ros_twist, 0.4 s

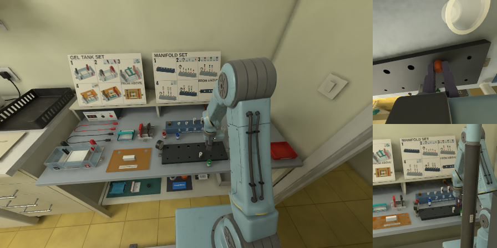R 474 25 34, 0 0 -100, 0 -100 0, 13. Base. Head -4 44. Camera 22 179 636, 72 -5 -70, -7 -100 0

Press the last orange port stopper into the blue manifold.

twist: {linear: {x: 0.068, y: 0.052, z: 0.105}, angular: {x: 0.00, y: 0.00, z: 0.00}}
gripper: {position: 0.000}
cmd_vel: {linear: {x: 0.000, y: 0.000}, angular: {z: 0.000}}
head: {pan: 0.00, tilt: 0.00}
